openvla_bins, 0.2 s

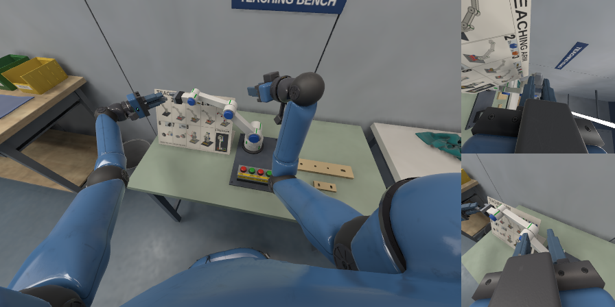R 90 -227 572, -39 -35 85, 88 -41 24, 36. L -310 -248 724, 83 -45 33, -1 -60 -80, 17. Base. Camera 1507, 0 -60 -80

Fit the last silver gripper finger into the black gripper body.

128 128 128 128 128 128 97 139 129 127 128 128 128 0 128 128 128
